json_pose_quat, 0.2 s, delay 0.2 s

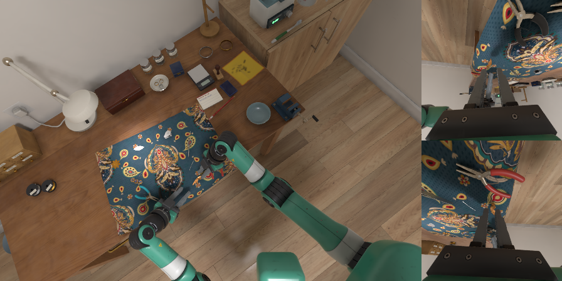R 550 -97 787, 15 49 -86, -95 30 0, 14. L 548 5 815, 14 -67 -73, 98 21 0, 24. Base. Camera 353 -63 1697, 28 -17 -95, -74 -66 -10
{"right": {"position": [0.550, -0.097, 0.787], "rotation": [0.214, -0.571, 0.777, 0.159], "gripper": 0.014}, "left": {"position": [0.548, 0.005, 0.815], "rotation": [0.287, 0.585, 0.722, -0.234], "gripper": 0.024}, "base": [0.000, 0.000, 0.000]}

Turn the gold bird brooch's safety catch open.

{"right": {"position": [0.550, -0.096, 0.785], "rotation": [0.207, -0.574, 0.777, 0.153]}, "left": {"position": [0.552, -0.042, 0.782], "rotation": [0.293, 0.596, 0.707, -0.244]}}
